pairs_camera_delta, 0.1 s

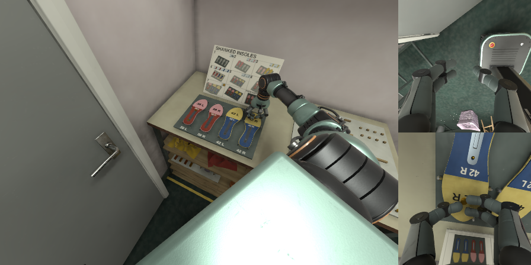R 316 -84 863, 0 61 79, -97 -18 14, 4, tips 0 -12 130, 12 10 131, -12 7 130. L -327 549 508, -9 69 72, 86 -31 40, 30, tips 0 24 145, 12 -23 147, -12 -23 147. Base. Head -36 52. Camera 1512, 0 -61 -79

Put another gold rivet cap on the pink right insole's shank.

R: position x=-57 y=-6 z=+5 rotation rx=-0.1 ry=+2.1 rz=+2.8 grip=-4 thumb thumb_x=+0 thumb_y=+2 thumb_z=-1 index index_x=+0 index_y=-4 index_z=-2 middle middle_x=+0 middle_y=+1 middle_z=+0 | L: position x=+0 y=+0 z=+0 rotation rx=+0.0 ry=-0.1 rz=+0.0 grip=+1 thumb thumb_x=+0 thumb_y=+0 thumb_z=+0 index index_x=+0 index_y=+0 index_z=+0 middle middle_x=+0 middle_y=+0 middle_z=+0 | base forward=+0 left=+0 turn_left=+0.0
